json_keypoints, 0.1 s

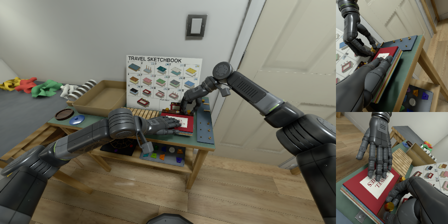R 590 -69 879, -1 5 -100, -4 100 5, 18, tips 15 30 124, 24 63 126, 6 63 125, -10 40 66, -21 39 59. L 453 55 832, 9 -8 -99, -67 73 -12, 30, tips 56 -104 75, 27 -143 96, 4 -153 102, -18 -145 98, -40 -123 85. Base. Head 4 33. Camera 171 6 1259, 73 6 -68, 7 -100 -1
{"right": {"points": [590.7, -74.8, 998.6, 590.5, -87.7, 877.8, 588.8, -50.0, 879.7], "thumb": [15.1, 30.2, 124.3], "index": [23.9, 62.9, 125.6], "middle": [5.9, 63.0, 125.5], "ring": [-9.7, 40.2, 65.8], "little": [-21.2, 39.0, 59.4]}, "left": {"points": [442.8, 64.7, 951.1, 436.7, 73.2, 829.0, 470.2, 36.8, 835.0], "thumb": [55.9, -103.5, 74.9], "index": [27.1, -143.3, 96.5], "middle": [4.4, -153.4, 101.7], "ring": [-18.0, -145.0, 97.6], "little": [-39.7, -122.7, 85.0]}, "base": [0.0, 0.0, 0.000], "head": [0.068, 0.571]}

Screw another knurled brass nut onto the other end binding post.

{"right": {"points": [591.2, -74.6, 997.6, 590.7, -83.5, 877.0, 589.4, -53.8, 878.5], "thumb": [15.2, 35.2, 124.3], "index": [23.8, 60.0, 125.4], "middle": [5.9, 58.0, 125.5], "ring": [-9.7, 40.3, 65.0], "little": [-20.9, 39.0, 59.5]}, "left": {"points": [446.9, 62.2, 941.4, 439.5, 70.4, 820.7, 463.0, 45.0, 822.5], "thumb": [56.0, -103.9, 75.2], "index": [27.2, -143.2, 96.5], "middle": [4.6, -131.5, 119.9], "ring": [-17.9, -144.4, 98.2], "little": [-40.0, -122.0, 85.6]}}
